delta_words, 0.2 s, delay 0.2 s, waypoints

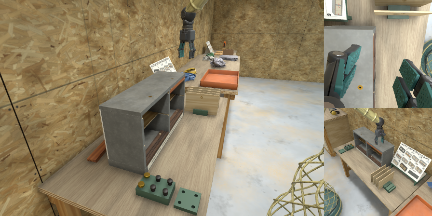R 152 182 1195, 0 100 0, 80 0 -61, 62. Base. Camera 632, -1 42 91, 100 1 0

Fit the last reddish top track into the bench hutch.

R left 5 down 2 near 1 tipaway 0 B563503557
